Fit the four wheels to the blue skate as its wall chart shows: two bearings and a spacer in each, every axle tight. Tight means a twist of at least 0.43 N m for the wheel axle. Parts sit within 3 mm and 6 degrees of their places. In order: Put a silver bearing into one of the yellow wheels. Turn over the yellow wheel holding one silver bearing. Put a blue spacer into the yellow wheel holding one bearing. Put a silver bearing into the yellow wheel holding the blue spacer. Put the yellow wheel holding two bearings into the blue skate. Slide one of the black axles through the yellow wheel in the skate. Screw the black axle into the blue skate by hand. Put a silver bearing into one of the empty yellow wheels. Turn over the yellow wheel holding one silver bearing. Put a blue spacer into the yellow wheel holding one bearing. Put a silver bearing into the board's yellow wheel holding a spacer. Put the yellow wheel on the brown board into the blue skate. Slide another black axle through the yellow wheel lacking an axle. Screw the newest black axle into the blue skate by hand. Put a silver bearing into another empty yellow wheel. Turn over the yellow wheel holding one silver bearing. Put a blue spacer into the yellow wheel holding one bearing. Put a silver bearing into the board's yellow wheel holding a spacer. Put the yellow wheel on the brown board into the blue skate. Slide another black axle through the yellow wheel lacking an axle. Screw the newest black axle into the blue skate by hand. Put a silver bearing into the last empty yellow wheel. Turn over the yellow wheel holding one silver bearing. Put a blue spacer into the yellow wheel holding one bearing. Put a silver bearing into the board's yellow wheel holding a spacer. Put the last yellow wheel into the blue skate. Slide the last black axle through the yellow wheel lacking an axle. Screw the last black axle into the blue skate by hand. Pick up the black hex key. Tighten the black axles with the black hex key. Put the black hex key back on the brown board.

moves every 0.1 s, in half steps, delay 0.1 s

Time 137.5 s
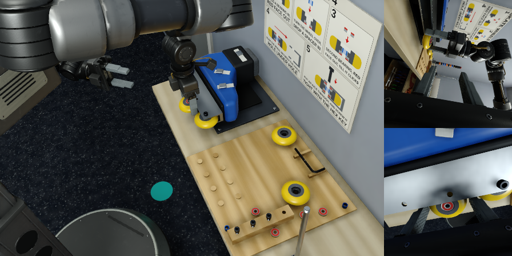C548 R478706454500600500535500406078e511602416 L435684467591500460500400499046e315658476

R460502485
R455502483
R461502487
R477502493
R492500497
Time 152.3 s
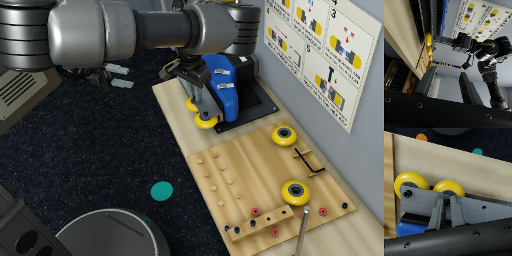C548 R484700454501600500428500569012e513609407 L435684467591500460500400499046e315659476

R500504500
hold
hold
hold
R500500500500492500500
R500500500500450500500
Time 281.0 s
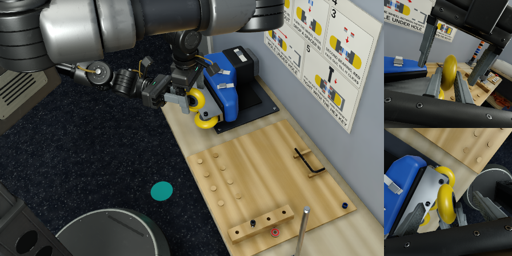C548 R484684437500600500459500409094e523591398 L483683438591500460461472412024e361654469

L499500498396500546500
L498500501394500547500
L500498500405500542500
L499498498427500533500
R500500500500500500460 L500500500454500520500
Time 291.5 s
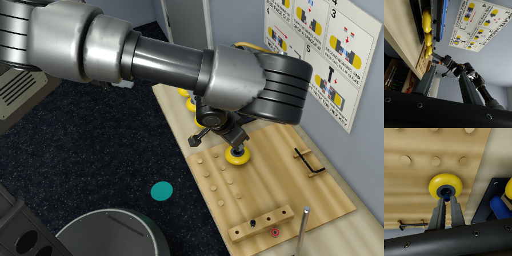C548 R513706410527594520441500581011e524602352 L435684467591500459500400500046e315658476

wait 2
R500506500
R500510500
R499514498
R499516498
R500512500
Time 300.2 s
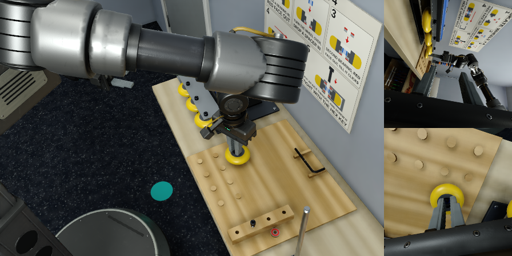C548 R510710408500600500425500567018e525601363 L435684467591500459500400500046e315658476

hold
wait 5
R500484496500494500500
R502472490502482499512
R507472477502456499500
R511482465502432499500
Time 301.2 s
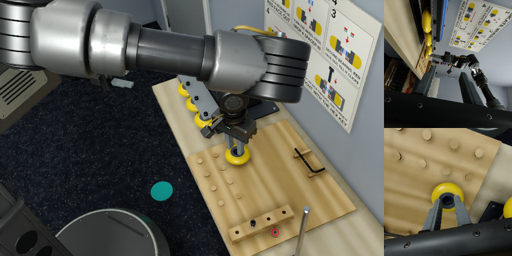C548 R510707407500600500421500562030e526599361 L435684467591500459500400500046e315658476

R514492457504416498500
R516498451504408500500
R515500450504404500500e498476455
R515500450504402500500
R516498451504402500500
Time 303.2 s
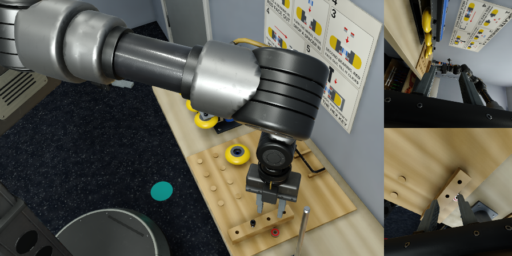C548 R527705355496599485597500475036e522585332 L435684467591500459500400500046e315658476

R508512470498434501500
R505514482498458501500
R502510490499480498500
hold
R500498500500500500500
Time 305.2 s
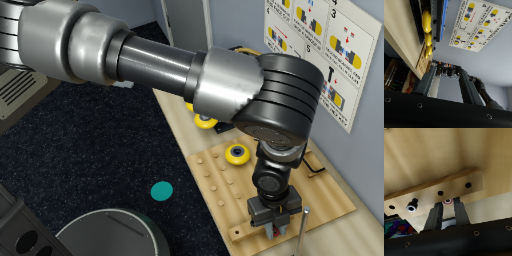C548 R529716348505598483596500528021e522590335 L435684467591500459500400500046e315658476

hold
hold
R500478500
R500454500
R500438500
R498436501500504500500
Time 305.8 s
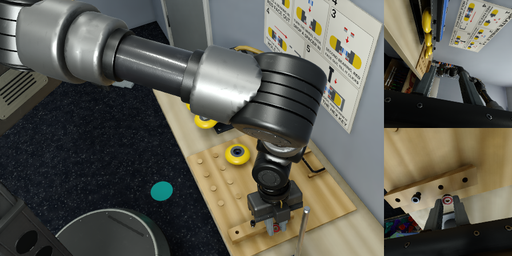C548 R529710348505598483596500528021e522587331 L435684467591500459500400500046e315658476

R496454511500520500500
R495478522498540501500
R492494536498564501500
R489500549500582500500
R486500552500592500500
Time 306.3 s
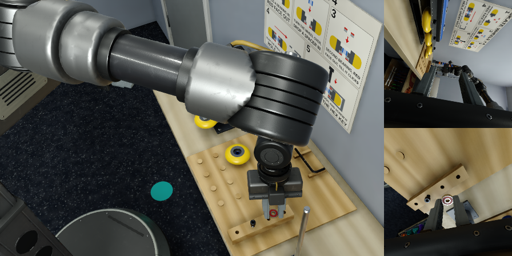C548 R528701354499598483600500490021e521583329 L435684467591500459500400500046e315658476

R484500553500596500500
R484500553500596500500e510506526
R484500553500596500500e507502521
R485500555500598500500e504504514
R484500553500598500500e501506508
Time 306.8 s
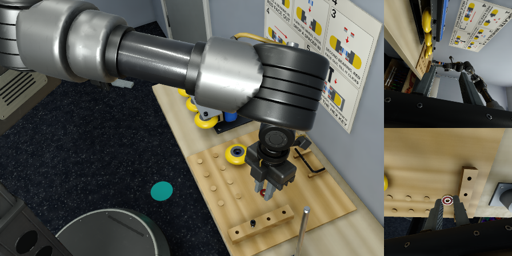C548 R523701368486598490554500416021e524586336 L435684467591500459500400500046e315658476

R486498552500596500500e501502502
R485498555502598499500
R485500555500598500500
R484500553501598502500
R487500554500596500500
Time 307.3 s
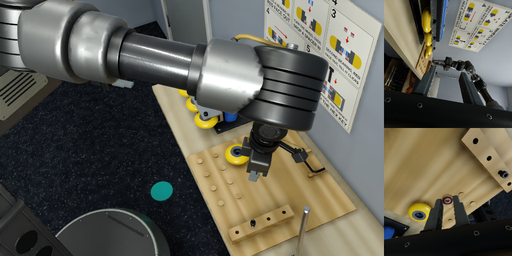C548 R519701383484599506465500406021e524587337 L435684467591500459500400500046e315659476

R486500552500596500500
R484500553500596500500
R487498554500596500500
R485498555500596500500e506512528
R484502553500596500500e507516534
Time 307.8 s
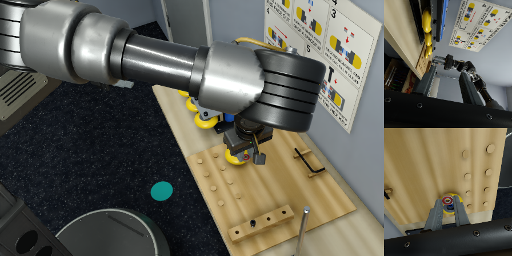C548 R515701398495599516405500470021e524590340 L435684467591500459500400500046e315659476

R487512550500594500500e504528544
R487524545500588500500e504534553
R490528533500566500500
R496524519500542500500
R497514508500520500500
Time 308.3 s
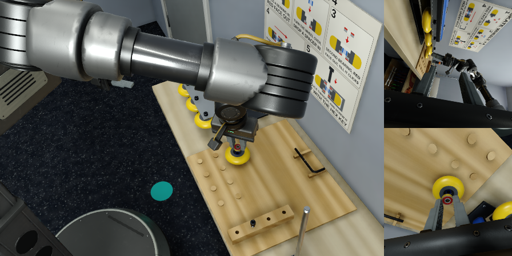C548 R512706409507599515410500543021e525597352 L435684467591500459500400500046e315658476

R498504501
hold
R500500500500500500500
hold
R500504500
R500508500
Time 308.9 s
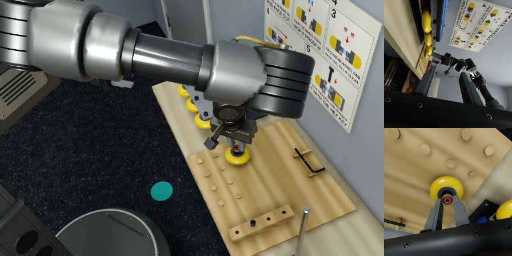C548 R512708410508599515412500548021e525599354 L435684467591500459500400500046e315658476

R499512498
R500512500
R500510500
R500506500
hold
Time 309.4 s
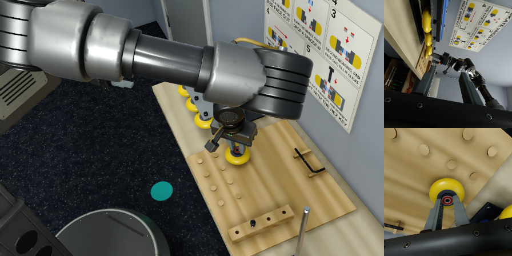C548 R512710410508599515412500548021e525601354 L435684467591500459500400500046e315658476

R500500500500502500515
R500500500500502500507
hold
hold
R500498500
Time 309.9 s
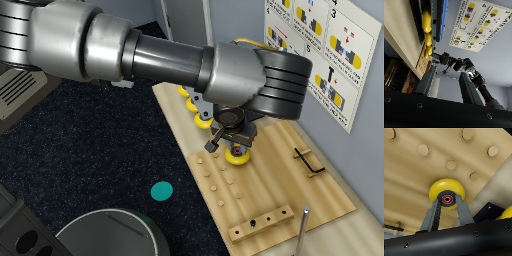C548 R512711410508599515413500549035e525601355 L435684467591500459500400500046e315658476

R502494504
R504490509
hold
hold
hold
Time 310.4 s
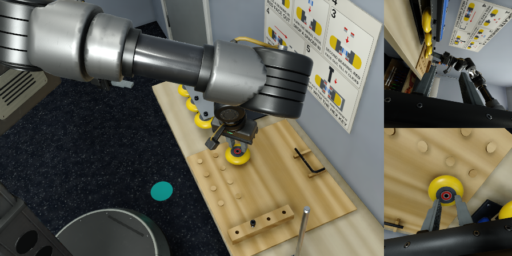C548 R513710411508599515413500549028e525601355 L435684467591500459500400500046e315658476

R500500500500500500485
hold
hold
hold
hold
hold
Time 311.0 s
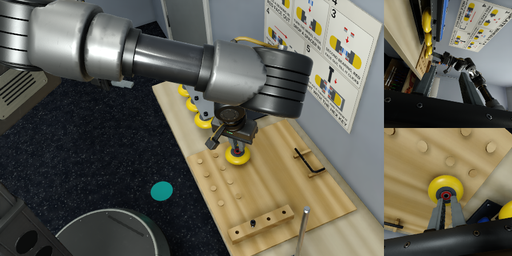C548 R513710411508599515413500549013e525601355 L435684467591500459500400500046e315658476

hold
R500502500
R500506500
R500510500
R500510500
R500508500
hold
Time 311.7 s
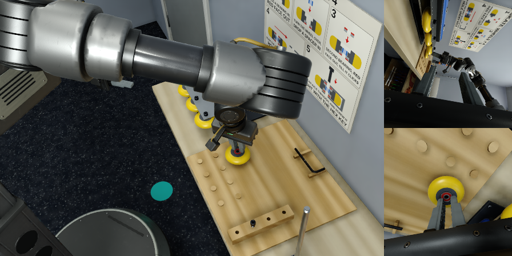C548 R513711411508598515413500549013e525602356 L434684467591500459500400500046e315658476

hold
R497496499493498503500
R496486495486498508540
R498484495481500511540
R497490493479500512540
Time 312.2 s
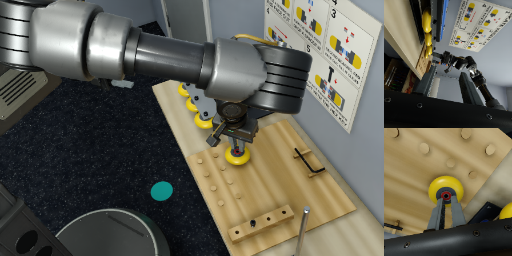C548 R512709410504600509412500548021e525601358 L435684467591500459500400500046e315658476

R497494497486500508540
R499498498495502502540
R499500498498500501535
hold
hold
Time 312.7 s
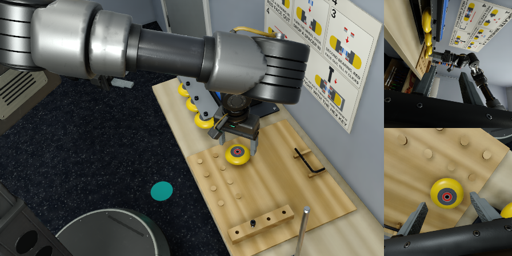C548 R512708409500600500412500548089e525601363 L435684467591500459500400500046e315658476

hold
R500510500
R502520499
R501528497
R500530500
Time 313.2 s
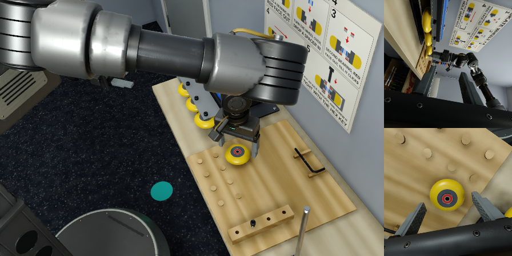C548 R512711409500600500412500548090e525602363 L435684467591500459500400500046e315658476

R500524500
R500514500
hold
hold
R498500501499500498460
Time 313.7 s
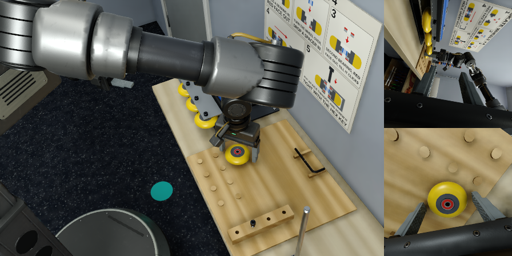C548 R512716409500600500412500548090e524605365 L435684467591500459500400500046e315658476

R498500501499500498460
R500500500500500500460
R500500500500500500460
R500500500500500500490
R500500500500500500490
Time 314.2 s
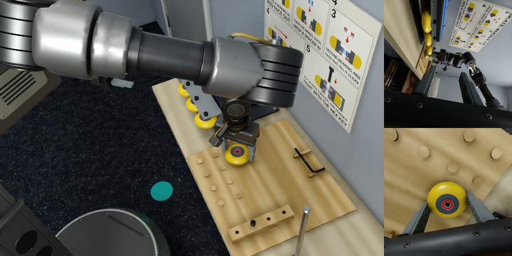C548 R512716409500600500412500548071e524605365 L435684467591500459500400500046e315658476

R500500500500500500490
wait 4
R496478502500498500500
R488452508500492500500e510470498
R467424528500472500500
R440408551500450500500
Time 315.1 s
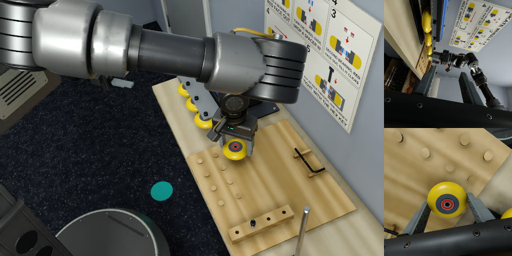C548 R510709411500600500410500543071e525602364 L435684467591500459500400500046e315658476

R415406575500428500500
R399422589498414501500e495482616
R396448595498408501500e481490640
R396474597498406501500e467486653
R403490598500406500500e453486650
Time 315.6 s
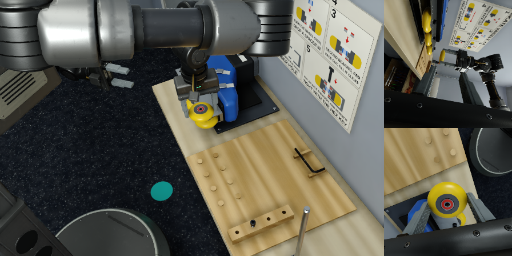C548 R486690432500600500404500472071e524596387 L435684467591500459500400500046e315658476

R416494601500408500500
R428498604500410500500
R436502607502410499500
R444514610502410499500
R452532613501408502500e418504591
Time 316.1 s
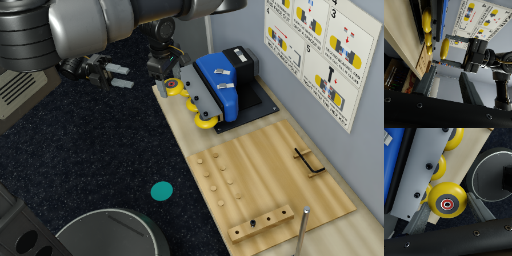C548 R465690460500600500461500408071e508595423 L435684467591500459500400500046e315658476

R458556608501412502500e412522578
R464572597502418499500
R474564569504436498500
R488540542504460500500
R497522519503482501500
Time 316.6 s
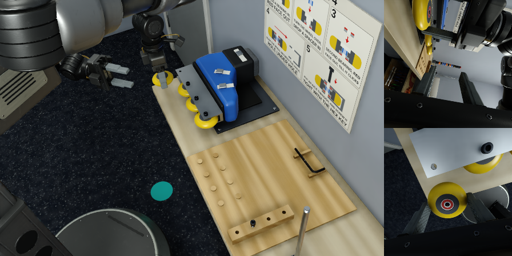C548 R455704485500600499531499405071e485601443 L434684467591500459500400500046e315658476

hold
hold
R499500498500500500500
R500500500
R507500501
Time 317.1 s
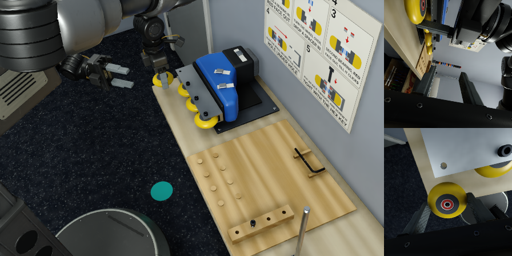C548 R454706487499600500535500406071e482602444 L435684467591500459500400500046e315658476

R517500503
R527498507
R534498511
R534500511
R527500512
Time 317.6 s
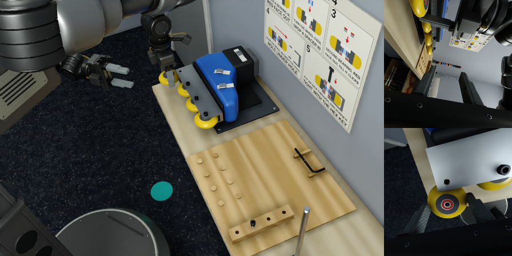C548 R461706489499600500535500406071e483602444 L435684467591500459500400500046e315658476

R519498509499500498500
R511498504
R507498501
R504500500500500500514
R500500500500500500507
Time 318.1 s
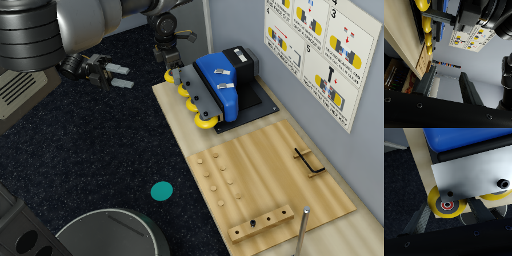C548 R465706490500600500535500406071e483601444 L435684467591500459500400500046e315658476

hold
hold
hold
hold
R497500497
R479500492
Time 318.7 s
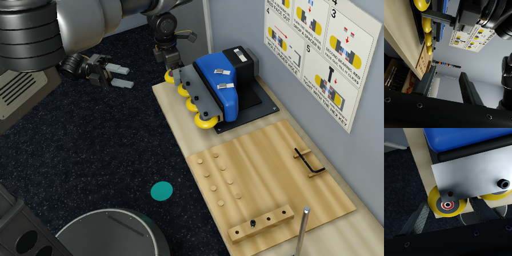C548 R464706490500600500535500406078e482601444 L435684467591500459500400500046e315658476

R461502487
R455502483
R460502485
R476502491
hold
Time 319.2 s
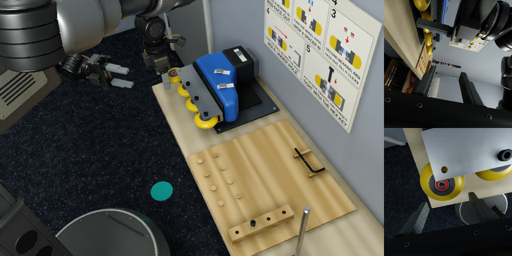C548 R455707487500600500535500406078e482603444 L434684467591500459500400500046e315658476

hold
R500500500500500500468
hold
hold
hold
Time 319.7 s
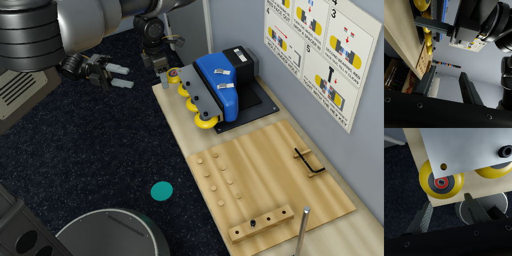C548 R455707487500600500535500406056e481603444 L435684467591500459500400500046e315658476

hold
hold
R502500499
R506500499
R511498500
R518498501
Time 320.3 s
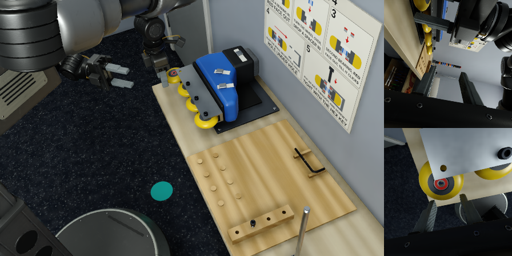C548 R456707486500600500535500406046e482603444 L435684467591500459500400500046e315658476

R524498500
R526500499
R522500501
R514500502
R509500500
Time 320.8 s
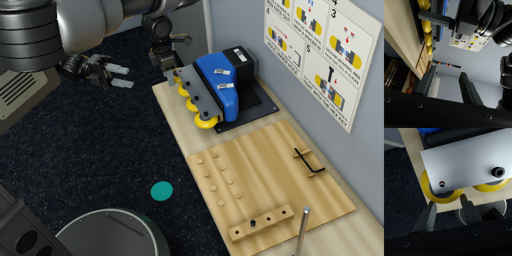C548 R461707487500600500535500406046e484602443 L435684467591500459500400500046e315658476

hold
hold
hold
R489478490
R482456475500500500481
R492440449500502500500
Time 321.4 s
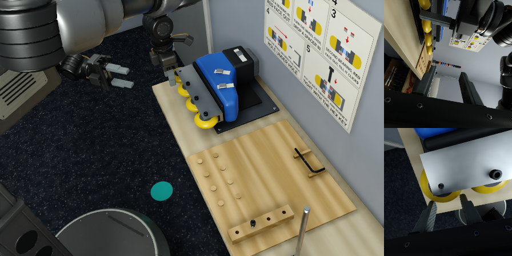C548 R461705486500600500535500406046e485601442 L435684467591500459500400500046e315658476

R507436422e571454457
R529454402500504500500e579462441
R543478391
R550492386498504501500
R551498388498504501500
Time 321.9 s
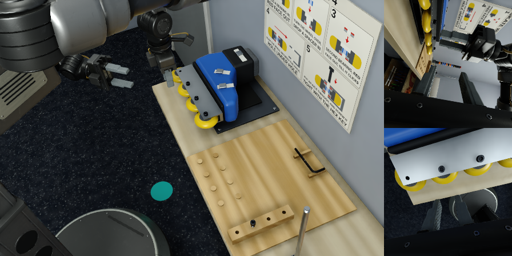C548 R465692465501600501533500406027e504592429 L435684467591500459500400500046e315658476

R550502386498504501500
R549500388498504501500
R550500386498504501500e555490392
R551500388500504500500e546490387
R549500388500504500500e539488382
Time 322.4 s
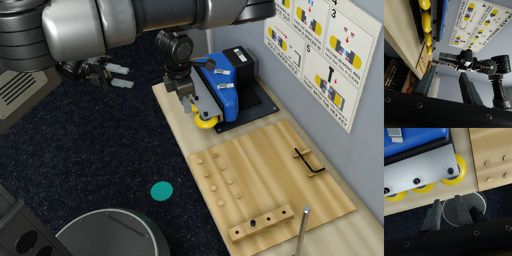C548 R479692434500600500529500404027e521591402 L435684467591500459500400500046e315658476

R549502388498504501500
R549500388500504500500
R547500389500504500500
R549500388500504500500
R549500388500504500500
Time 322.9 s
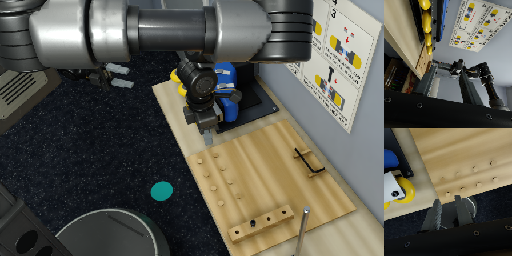C548 R493692404500600500526500403027e528588367 L435684467591500459500400500046e315658476

R550500390500504500500
R550500390500504500500
R549504388500504500500
R548512391500504500500
R545532399500504500500
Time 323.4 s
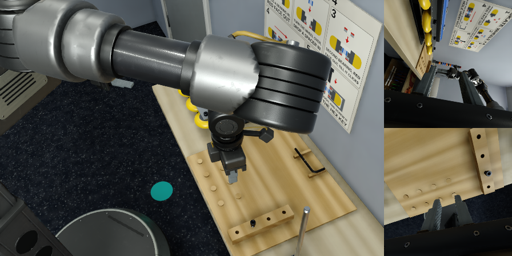C548 R507692373500600500522500402027e521581329 L435684467591500459500400500046e315658476

R541548410500504500500
R530546434
R519534459499502498500
R508516483
R502504495
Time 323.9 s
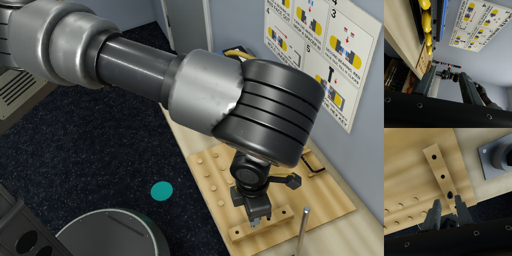C548 R516703352500600500519500402027e517579320 L435684467591500459500400500046e315658476

hold
hold
R498506501
R496514502
R497520499
